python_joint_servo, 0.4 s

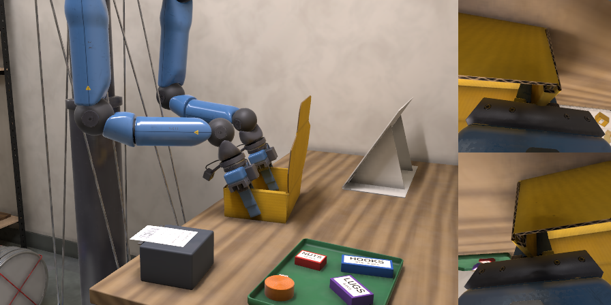R joints -27 -8 97 -10 -65 22, 443 -67 27, 44 5 -90, -13 99 -1, 14. L joints -14 -16 103 -14 -66 24, 411 178 23, 41 12 -90, -12 99 8, 17. Torso joints 770. Base. Camera 851 -1165 454, -39 89 -23, 91 41 1
right.servo_j([-0.473, -0.138, 1.688, -0.169, -1.129, 0.380])
right.gripper.move(0.014)
left.servo_j([-0.252, -0.273, 1.796, -0.241, -1.156, 0.411])
left.gripper.move(0.017)
torso.move(0.770)
base.move(0.000, 0.000, 0.000)

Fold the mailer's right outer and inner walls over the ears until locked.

right.servo_j([-0.516, -0.103, 1.584, -0.287, -1.106, 0.441])
right.gripper.move(0.013)
left.servo_j([-0.261, -0.267, 1.732, -0.292, -1.097, 0.459])
left.gripper.move(0.014)
torso.move(0.767)
